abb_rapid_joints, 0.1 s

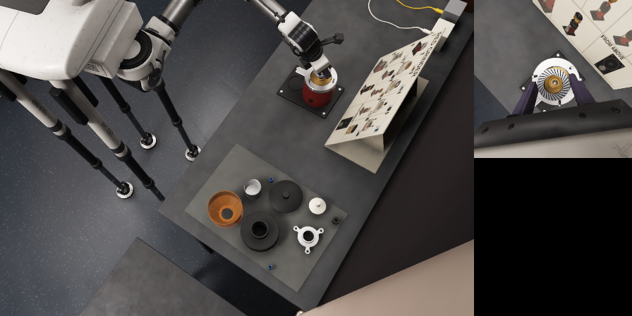R joints -78 107 93 107 -83 -76 -77, 739 261 176, 27 27 -92, 71 -70 0, 57. Torso joints 638. Base. Camera 834 -534 1324, -20 33 -92, 94 34 -8
MoveAbsJ [-78.5,106.8,93.2,106.8,-83.1,-76.0,-76.7], vmax, fine, tool0;
g_MoveTo 57.2;
Set_torso [638.4];
Set_base [0.0,0.0,0.0];

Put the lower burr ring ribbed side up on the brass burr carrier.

MoveAbsJ [-78.4,106.3,93.7,106.9,-82.3,-75.7,-77.0], vmax, fine, tool0;
g_MoveTo 47.5;
Set_base [-0.1,-0.1,0.0];
